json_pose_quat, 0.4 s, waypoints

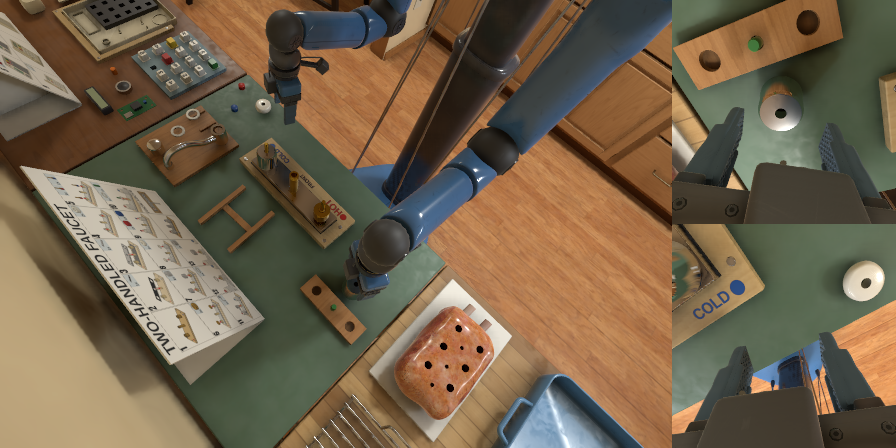R 389 -243 981, 0 0 -100, -36 -93 0, 62. L 558 201 968, 0 0 -100, -50 -87 1, 70. Base. Camera 806 243 1702, -37 -21 -91, -71 69 13
{"right": {"position": [0.389, -0.243, 0.981], "rotation": [0.001, 0.983, -0.183, -0.002], "gripper": 0.062}, "left": {"position": [0.558, 0.201, 0.968], "rotation": [0.003, 0.966, -0.259, -0.001], "gripper": 0.070}, "base": [0.000, 0.000, 0.000]}

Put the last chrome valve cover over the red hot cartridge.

{"right": {"position": [0.388, -0.243, 0.981]}, "left": {"position": [0.559, 0.203, 0.902], "rotation": [0.001, 0.966, -0.258, -0.001]}}
